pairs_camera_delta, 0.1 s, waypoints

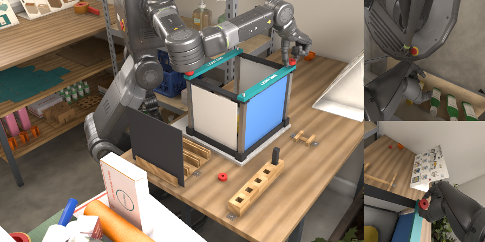R 363 -198 1269, 4 83 56, 83 -34 44, 11, tips 14 28 124, 16 66 125, 7 43 67, -10 40 60, -21 39 54. L -158 31 2193, -7 16 98, -33 -93 13, 27, tips 15 -17 124, 15 -76 126, 7 -44 74, -10 -40 66, -21 -39 59. Base. Camera 1629, -5 -83 -56

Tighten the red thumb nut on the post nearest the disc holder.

R: position x=+1 y=-1 z=+0 rotation rx=+2.2 ry=+38.7 rz=+25.9 grip=-11 thumb thumb_x=+3 thumb_y=+11 thumb_z=-3 index index_x=+1 index_y=-9 index_z=-2 middle middle_x=+0 middle_y=+1 middle_z=-4 ring ring_x=+0 ring_y=+1 ring_z=-2 little little_x=+0 little_y=+0 little_z=-1 | L: position x=+1 y=+0 z=+1 rotation rx=-0.1 ry=-0.1 rz=+0.1 grip=-1 thumb thumb_x=+0 thumb_y=-1 thumb_z=+0 index index_x=+0 index_y=+0 index_z=-1 middle middle_x=+0 middle_y=+0 middle_z=+0 ring ring_x=+0 ring_y=+0 ring_z=-1 little little_x=+0 little_y=+0 little_z=+0 | base forward=+0 left=+0 turn_left=+0.0
